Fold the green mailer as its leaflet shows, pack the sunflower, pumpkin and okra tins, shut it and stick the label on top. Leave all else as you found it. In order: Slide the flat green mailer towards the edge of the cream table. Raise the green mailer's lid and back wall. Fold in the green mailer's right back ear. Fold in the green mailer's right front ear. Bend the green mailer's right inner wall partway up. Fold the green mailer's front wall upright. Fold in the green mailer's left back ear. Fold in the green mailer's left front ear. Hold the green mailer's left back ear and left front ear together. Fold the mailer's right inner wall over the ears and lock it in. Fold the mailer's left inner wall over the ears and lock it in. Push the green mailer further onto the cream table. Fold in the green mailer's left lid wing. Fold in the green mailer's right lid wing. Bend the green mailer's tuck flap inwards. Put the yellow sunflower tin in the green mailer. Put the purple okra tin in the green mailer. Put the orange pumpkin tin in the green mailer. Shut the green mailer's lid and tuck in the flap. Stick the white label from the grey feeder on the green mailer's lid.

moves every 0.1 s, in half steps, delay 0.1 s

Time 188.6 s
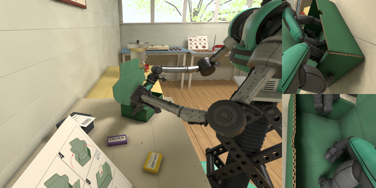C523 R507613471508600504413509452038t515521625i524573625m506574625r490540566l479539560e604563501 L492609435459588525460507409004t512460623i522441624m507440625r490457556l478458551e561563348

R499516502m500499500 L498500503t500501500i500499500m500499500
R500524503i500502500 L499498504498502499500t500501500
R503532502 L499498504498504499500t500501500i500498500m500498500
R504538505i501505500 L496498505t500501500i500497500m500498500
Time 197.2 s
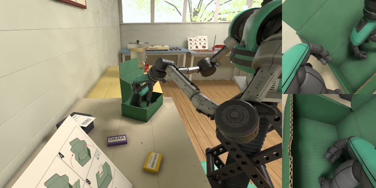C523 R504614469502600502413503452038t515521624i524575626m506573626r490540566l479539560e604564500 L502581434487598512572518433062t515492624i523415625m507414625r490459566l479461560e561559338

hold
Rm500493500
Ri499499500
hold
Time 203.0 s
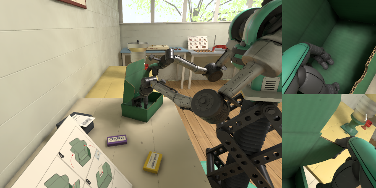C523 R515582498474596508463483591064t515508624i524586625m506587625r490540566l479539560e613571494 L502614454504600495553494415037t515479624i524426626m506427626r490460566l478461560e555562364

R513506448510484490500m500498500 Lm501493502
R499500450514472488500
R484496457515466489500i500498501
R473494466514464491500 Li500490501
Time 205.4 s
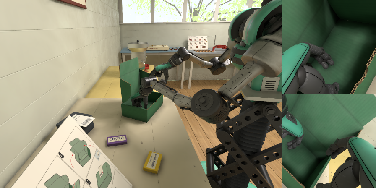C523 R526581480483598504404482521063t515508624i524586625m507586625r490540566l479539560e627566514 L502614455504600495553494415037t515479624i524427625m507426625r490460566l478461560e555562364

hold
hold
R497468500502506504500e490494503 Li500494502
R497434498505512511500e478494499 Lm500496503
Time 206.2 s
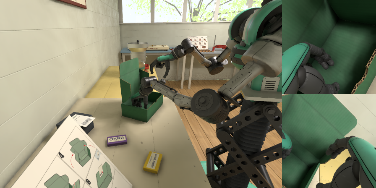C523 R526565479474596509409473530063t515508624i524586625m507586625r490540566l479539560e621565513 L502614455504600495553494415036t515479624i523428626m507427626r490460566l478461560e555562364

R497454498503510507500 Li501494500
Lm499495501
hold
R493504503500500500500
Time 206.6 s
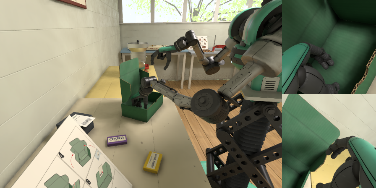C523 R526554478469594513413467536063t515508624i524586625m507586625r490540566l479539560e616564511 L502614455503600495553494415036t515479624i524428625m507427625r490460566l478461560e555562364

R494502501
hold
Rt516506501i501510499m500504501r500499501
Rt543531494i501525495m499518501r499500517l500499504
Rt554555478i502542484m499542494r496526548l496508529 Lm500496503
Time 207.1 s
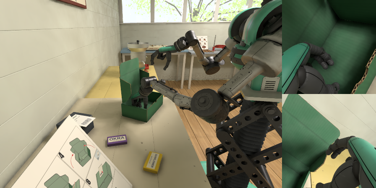C523 R526554478469594513413466536064t518509625i524588625m507587626r490540566l479539560e616564511 L502614455504600495553494415037t515479624i524427625m506427625r490460566l478461560e555562364

Rt537572460i501540480m498552485r490578546l488542544
Rt502568455i501528482m498541482r493598515l479576524 Lm500497503
Rt485545469i501513489m499521486r496577484l484575496
Rt488520485i501508492m499510491l492542484
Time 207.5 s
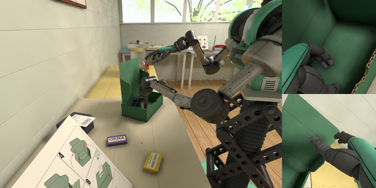C523 R526554478469594513413466536041t574582589i526635606m505641614r482609619l465577605e616564511 L502614455503600495553494415037t515479624i524427625m506427625r490460566l478461560e555562364

Rt491506497i501506494m500508492r500511490l500514489 Li500494502
R488502499t494503500i500504496r500504496l501505495 Lm501496503
R450504491500504503500t495502500
R406504479504510505500
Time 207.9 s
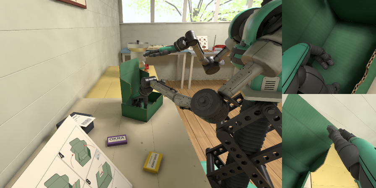C523 R526554478469594513413466536031t558603575i527644597m504653603r482644598l460621587e615564511 L502614455503600495553494415036t515479624i524428626m506427626r490460566l478461560e555562364

R387504472504512508500
R394508473504510508500l500500499e432480458 Lm501497502
R428522483503506507500
R465532494l500499500
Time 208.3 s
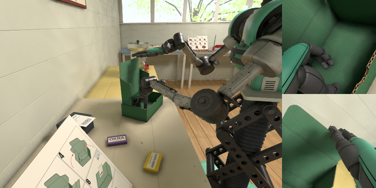C523 R506555473466592518418462542030t555604574i527644597m504654602r482645597l460623585e601561502 L501614455503600495553494415036t515479624i524428626m506427626r490460566l478461560e555562364

R488526499
R494512501l500500501 Li500493500m500496501
hold
hold
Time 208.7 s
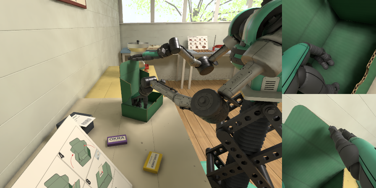C523 R502559473465592519419460542030t555604574i527644597m505654602r482645597l460623585e601562500 L501614455503600495553494415036t515479624i524428626m506427626r490460566l478461560e555562364

hold
Rl500500499
R494504501
R494506501l500500499 Lm501497503
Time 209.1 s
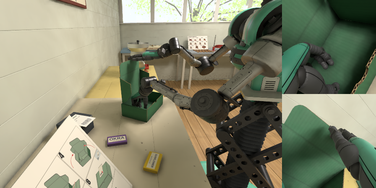C523 R502559473464592519419460542030t555604574i527644597m505654602r482645597l460623585e601562501 L502614455503600495553494415037t515479624i524427625m506427625r490460566l478461560e555562364

Li500494502m501498503
R496506502
R497506500
R506506495
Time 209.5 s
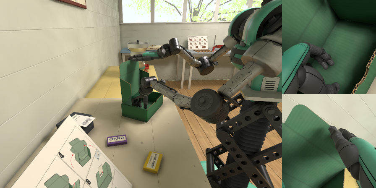C523 R502559473464591519419460542030t555604574i527644596m505654602r482645597l460623585e601562501 L501614455503600495553494415036t515479624i524428625m506427625r490460566l478461560e555562364

R517508490 Li499493501
R524506488i501499501
R524506488
R522506486
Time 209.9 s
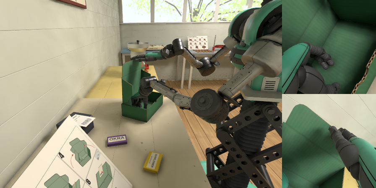C523 R507560470464591519419459542030t555604574i527644596m505654602r482645597l460623585e603563500 L502614455503600495553494415036t515479624i524428626m506427625r490460566l478461560e555562364

R521506488i500498502
R510506493r500499501
hold
R494504501r500499501
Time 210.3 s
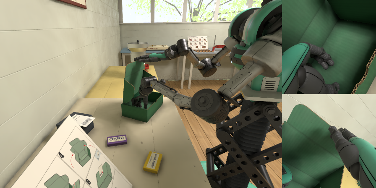C523 R511560468464591519419459542030t555604574i527643596m505654602r482645597l460623585e605565500 L502614455503600495553494415036t515479624i524428626m506427625r490460566l478461560e555562364

hold
R496506502 Lm500498502
R496516502
R494528501i500498502
R494538501r500499502
R494548501i500497503l500501500
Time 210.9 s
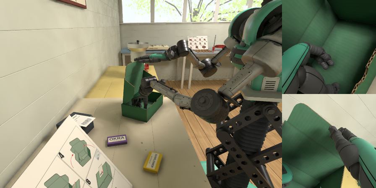C523 R511561468463591519419458542031t555604574i527645594m505655600r482646595l460623584e606565500 L502614455503600495553494415037t515479624i524427626m506427625r490460566l478461560e555562364

R493554503i500495506m500497504 Lm501499501
R495560504i500493509m500496505r500495507l500499502
R500562497495500484500i500492511r500493509
R506554492491500481500m500494508r501492510 Li500495501
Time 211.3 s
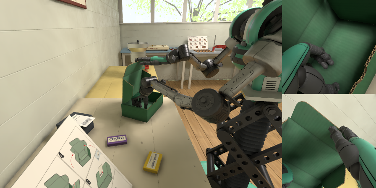C523 R512565467459589521421454541034t555604574i527647591m504658596r482651590l460624584e609567500 L502614455503600495553494415038t515479624i524426626m506425626r490460566l478461560e555562364

R517528480488500482500r501495506 Li500495501m501500501
R525520476490500480500m500499500r501495505e498504489
R509536484492498484500m500499500l501497503
R492550497494498488500i501496504m501500499r501496504l500500499
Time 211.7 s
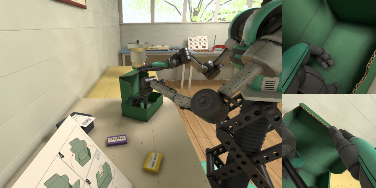C523 R516572464468593517418464544029t555604574i526643598m504653603r482644599l460623586e610568498 L502614455503600495553494415036t515479624i524428625m506427625r490460566l478461560e555562364

R518528488i501496504m501500501r502498502
R559494476i501497503m501499502r502499501
R577478496m501498503l500501499 Lm501499502
R575480530i500499501m501499501e546500538
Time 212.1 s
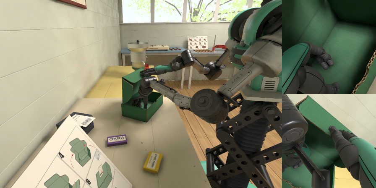C523 R522576461472595514416468544028t555604574i527640601m504655601r483642601l460623585e614570498 L501614455504600495553494415036t515479624i524428625m506428625r490460566l478461560e555562364

R565486564i500499500r500502498e560490561
R557490585i499500500m499500500r499503497e573480570
R548494597i500504495m499499501r499503497e582470574
R539498603m499499501e585460574
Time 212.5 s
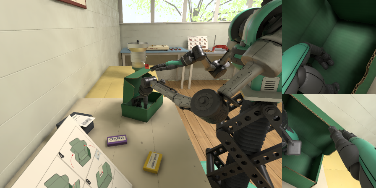C523 R537572472472595514416469544028t555604574i527639602m505654601r483643599l460623585e627569509 L501614455503600495553494415036t515479624i524428625m507428625r490460566l478461560e555562364

R524492604499498494500i500503496e573448570
R509484603497494490500e555440567
R492472603495490486500e534436562
R482468596493488485500
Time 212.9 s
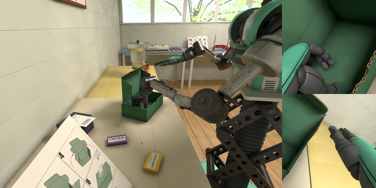C523 R544569493475596512414472542029t555604574i527643597m504653602r482645598l460623585e642558525 L501614455503600495553494415036t515479624i524428625m507428625r490460566l478461560e555562364

R481474560494492491500 Li499493501
R489492522498496496500
R496500502 Lm500498502
hold
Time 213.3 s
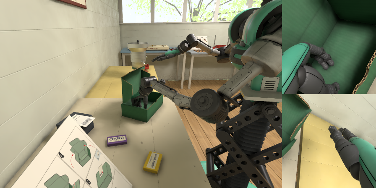C523 R542565506481598508410480538029t555604574i527643597m504653602r482645598l460623585e645550531 L501614455503600495553494415036t515479624i524428625m507428625r490460566l478461560e555562364

hold
Le517512515
Lm500498501e533526526
Le543534533
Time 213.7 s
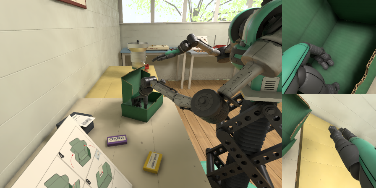C523 R542564506481598508410480538029t555604574i527643597m504653602r482645598l460623585e645550531 L502614455503600495553494415036t515479624i523428625m506428625r490460566l478461560e556563365

Le545534537
Li500493501e546528543
L503536490m501498502e544522544
L504536488e529514531
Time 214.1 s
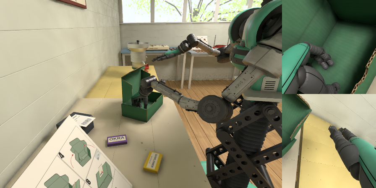C523 R543564506481598508410479538029t555604574i527643597m504653602r482645598l460623585e645550531 L501614455503600495553494415037t515479624i523427625m506427625r490460566l478461560e564569372

hold
hold
hold
L503518490t500506500i500486501m501491502e490496493
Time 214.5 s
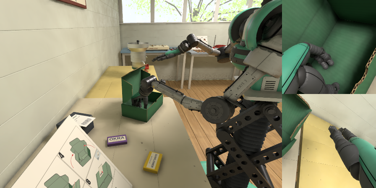C523 R542564506481598508410479538029t555604574i527643597m504653602r482645598l460623585e645550531 L501614455503600495553494415037t515479624i524427625m506427625r490460566l478461560e568571376

R494502501 L503498490490496493500t500512500i500479500m501484501e479490485
L501474496492482494500t500516500i499472498m501477500e473486483
L499450504495468496500t500518500i499471495m500472498e470482483
L503430507498466499500t500518499i500486498m499482498e473482490
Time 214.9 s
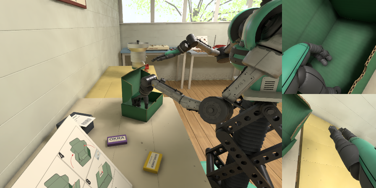C523 R542565506481598508410480538029t555604574i527643597m504653602r482645598l460623585e645550531 L502612454506600492557490419064t515490625i523407625m507412626r490460566l478461560e565570373

L509424501500470500500t500517498m499489499e483488500
L522426486498482499500i501502502m499497501
L535432469500492500500
L543454440502496501500i500501501
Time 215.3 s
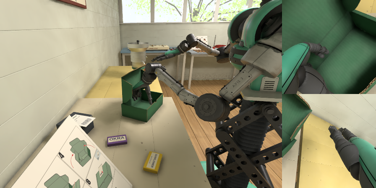C523 R542565506481598508410480538029t555604574i527643597m504653602r482645598l460623585e645550531 L504597454507599493573490432096t515510623i524393623m506393625r490460566l478461560e562567371

L545476414504494505500
L525492397507490510500
L500498391509486511500
L473504391505488506500
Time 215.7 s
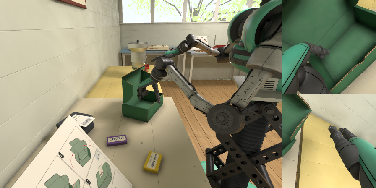C523 R542565506481598508410480538029t555604574i527643597m504653602r482645598l460623585e645550531 L512590438503600497577496436096t515512623i524394624m506393626r490460566l478461560e569571355

L453506397502492501500
L457508400500492500500
L473512397500488500500
L497514392500486500500
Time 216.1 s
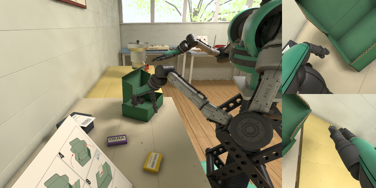C523 R542565506481598508410480538029t555604574i527643597m504653602r482645598l460623585e645550531 L504591416500600500581500442096t515512623i524394624m506393626r490460566l478461560e575568339

L514512389500484500500
L519514388497484500500
L519516388497484500500
L521516389498482499500
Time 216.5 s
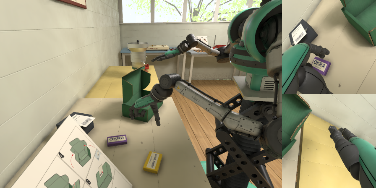C523 R542565506481598508410480538029t555604574i527643597m504653602r482645598l460623585e645550531 L506593393500600500587500451096t515512623i524394624m506393626r490460566l478461560e587563324

L522516388498482499500
L522516388498482499500
L521514396500484500500
L514508433500490500500
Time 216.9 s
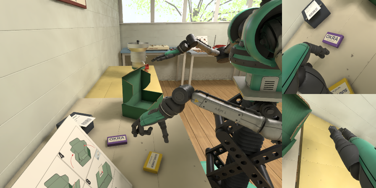C523 R542565506481598508410480538029t555604574i527643597m504653602r482645598l460623585e645550531 L510597369500600500593500463096t515512623i524394624m506393626r490460566l478461560e603556314

hold
L498502499
hold
hold
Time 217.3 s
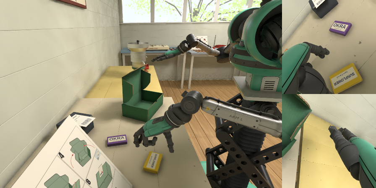C523 R542565506481598508410480538029t555604574i527643597m504653602r482645598l460623585e645550531 L512598361500600500594500467096t515512623i524394624m506393626r490460566l478461560e609555313

hold
hold
hold
hold
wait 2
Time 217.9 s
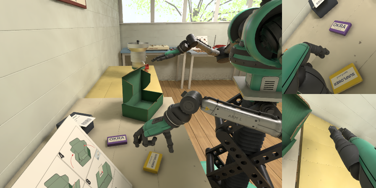C523 R542565506481598508410480538029t555604574i527643597m504653602r482645598l460623585e645550531 L511598361500600500594500467096t515512623i524394624m506393626r490460566l478461560e609555313

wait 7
L499530502t500490502i500504501m500505500
L499558504t500489502i500505501
L500560503i500505501
L499548502t500495500i500506500m500504500
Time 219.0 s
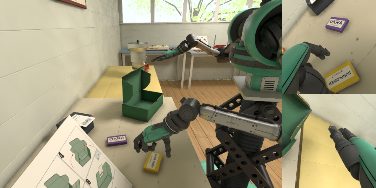C523 R542565506481598508410480538029t555604574i527643597m504653602r482645598l460623585e645550531 L511606361500600500594500467090t515503625i523399625m506398625r490460566l478461560e609556314

L500540500t500496500i500505500m500504500
L500536500t500497500i500504500m500505500
L500522500t500495500i500505500m500505500
Lm500505500
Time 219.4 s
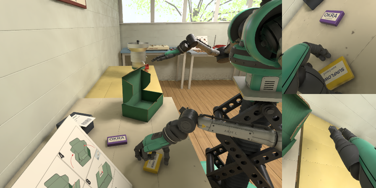C523 R542565506481598508410480538029t555604574i527643597m504653602r482645598l460623585e645550531 L511614361500600500594500467079t515498625i523405625m506403625r490460566l478461560e610558316

Lt500496500i500504500m500505500
Lt500496500i500505500m500505500
Lt500496500m500505500
Lt500496500i500505500m500505500
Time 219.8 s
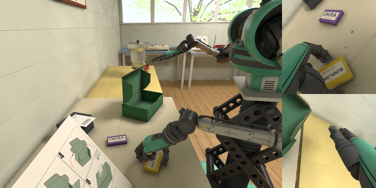C523 R542565506481598508410480538029t555604574i527643597m504653602r482645598l460623585e645550531 L511614361500600500594500467068t515493625i523411625m506409625r490460566l478461560e610558317

Lt500496500i500505500m501505500
Li500505500m501505500
Lt500496500i500505500m500505500
Li500505500m500505500
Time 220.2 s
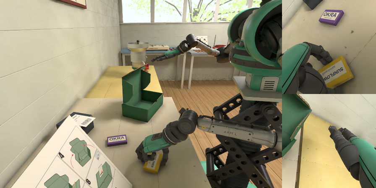C523 R542565506481598508410480538029t555604574i527643597m504653602r482645598l460623585e645550531 L511614361500600500594500467058t515489625i523417625m507415625r490460566l478461560e610558317

Lt500497500i500505500m500505500
Lt500497500i500505500m500505500
Lt500496500i500505500m500505500
Lt500501500i501500500m500505500
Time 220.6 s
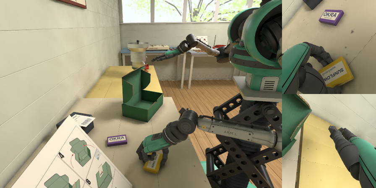C523 R542565506481598508410480538029t555604574i527643597m504653602r482645598l460623585e645550531 L511614361500600500594500467050t515487625i523422626m506421626r490460566l478461560e610558317

Lt500497500i500501500m500501500
Lt501490499i500504499m500503499r500500498l501500498
Lt501482498i499508499m500506498r500500497l501500497
Lt501482497i499509499m500508498
Lt501481497i499510499m499509498r500500497l501500497
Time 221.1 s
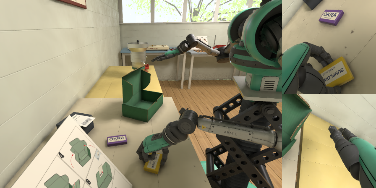C523 R542565506481598508410480538029t555604574i527643597m504653602r482645598l460623585e645550531 L511614361500600500594500467047t515485625i524423625m507423625r490460564l479461557e610558317

Lm499510498r500500497
L501498498t501482497l500500498
L504496498r500500497l500500498
L504496498
Lr499500497l500499498
